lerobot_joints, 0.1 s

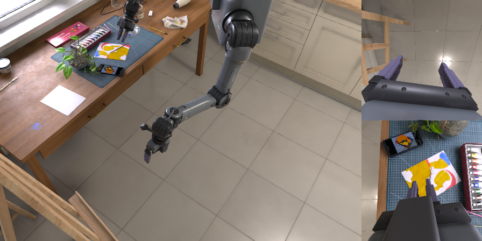R joints 27 47 -24 66 -60 -9 14, 576 -403 99, 43 39 -82, 82 -55 17, 22. L joints 4 -1 31 101 21 -98 76, 413 459 92, 16 -2 -99, -79 -60 -11, 94. Torso joints 485. Base. Camera 429 1268 1344, -10 -62 -78, -99 11 3
{"right_j1.pos": 27.2, "right_j2.pos": 47.2, "right_j3.pos": -24.2, "right_j4.pos": 65.8, "right_j5.pos": -59.9, "right_j6.pos": -8.8, "right_j7.pos": 13.9, "right_grip.pos": 24, "left_j1.pos": 4.4, "left_j2.pos": -0.8, "left_j3.pos": 30.9, "left_j4.pos": 101.0, "left_j5.pos": 20.7, "left_j6.pos": -97.9, "left_j7.pos": 75.6, "left_grip.pos": 100, "t1.pos": 485.4, "forward.pos": 0.0, "left.pos": 0.0, "turn_left.pos": 0.0}

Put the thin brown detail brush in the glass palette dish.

{"right_j1.pos": 28.4, "right_j2.pos": 46.1, "right_j3.pos": -21.1, "right_j4.pos": 58.0, "right_j5.pos": -60.5, "right_j6.pos": -7.1, "right_j7.pos": 21.2, "right_grip.pos": 24, "left_j1.pos": 4.5, "left_j2.pos": -0.8, "left_j3.pos": 30.9, "left_j4.pos": 100.9, "left_j5.pos": 20.7, "left_j6.pos": -97.9, "left_j7.pos": 75.7, "left_grip.pos": 100, "t1.pos": 485.4, "forward.pos": -0.2, "left.pos": -0.1, "turn_left.pos": 0.0}
